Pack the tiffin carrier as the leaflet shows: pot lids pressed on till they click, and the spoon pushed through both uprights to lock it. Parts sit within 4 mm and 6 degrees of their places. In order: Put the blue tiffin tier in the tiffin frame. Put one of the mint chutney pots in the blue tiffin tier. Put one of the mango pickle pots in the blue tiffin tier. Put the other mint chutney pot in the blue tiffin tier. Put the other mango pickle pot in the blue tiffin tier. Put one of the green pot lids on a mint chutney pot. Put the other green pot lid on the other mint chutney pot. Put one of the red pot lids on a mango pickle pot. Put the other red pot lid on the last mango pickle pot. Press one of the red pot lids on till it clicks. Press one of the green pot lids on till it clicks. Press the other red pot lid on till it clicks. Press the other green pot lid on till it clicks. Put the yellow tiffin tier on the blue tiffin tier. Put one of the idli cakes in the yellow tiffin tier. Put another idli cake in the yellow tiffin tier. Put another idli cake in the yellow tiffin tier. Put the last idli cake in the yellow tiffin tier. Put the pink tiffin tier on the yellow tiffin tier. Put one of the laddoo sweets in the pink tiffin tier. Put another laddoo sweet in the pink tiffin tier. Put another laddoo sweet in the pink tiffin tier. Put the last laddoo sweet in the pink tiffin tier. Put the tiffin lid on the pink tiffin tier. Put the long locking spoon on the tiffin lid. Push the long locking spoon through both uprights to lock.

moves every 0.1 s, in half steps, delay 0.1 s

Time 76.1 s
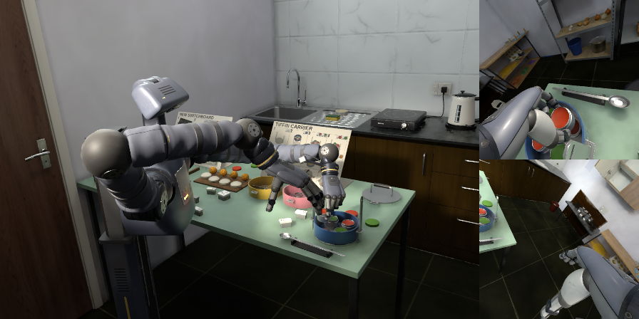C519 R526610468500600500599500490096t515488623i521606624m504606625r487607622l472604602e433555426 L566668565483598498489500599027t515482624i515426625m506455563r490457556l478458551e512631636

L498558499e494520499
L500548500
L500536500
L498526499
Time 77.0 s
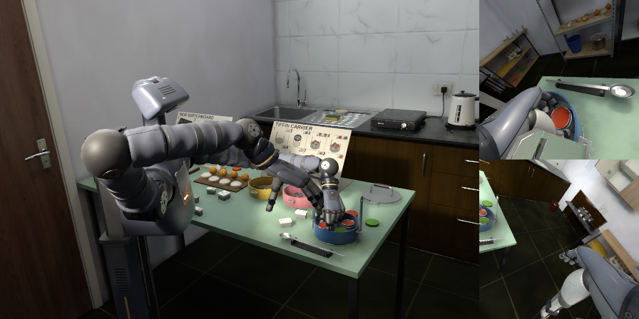C519 R526610468500600500599500490096t515488623i521606624m504606625r487607622l472604602e433555426 L566682564483598498489500599027t515482624i515426625m506455563r490457556l478458551e510637635

Lt500501500i500501500
Lt500501500i500499500
Lt500502500i500497500
Lt500502500i500497500
hold
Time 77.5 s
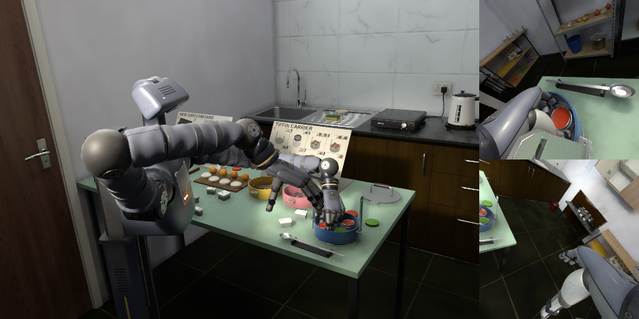C519 R526610468500600500599500490096t515488623i521606624m504606625r487607622l472604602e433555426 L566682564483598498489500599031t515485624i515423626m506455563r490457556l478458551e510637635

Li500498500m500501502r500501502l500501501
Lm500501506r500502503l501502503
L500488500t500499500r500502507l501502506
L500464500m500500506r500500504l500500504
L507448503501494498500t500506500i500493500m500500506r500500503l500500502
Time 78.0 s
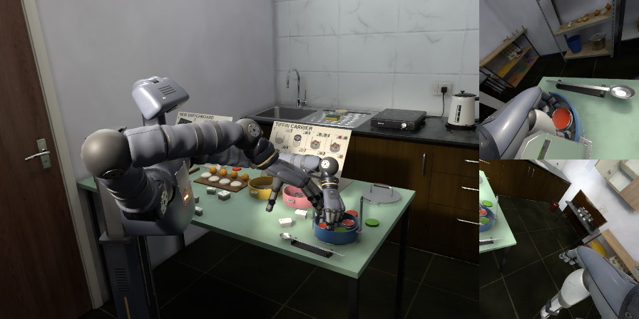C519 R526610468500600500599500490096t515488623i521606624m504606625r487607622l472604602e433555426 L566680564482598498489500599033t515486624i515421626m506456568r490459561l479460555e511637635

L521448507501482498500t500507500r500500502l500500502
L533462513504472497500
L543478516504466497500m500500501r500500502
L545488517504464497500l501500501
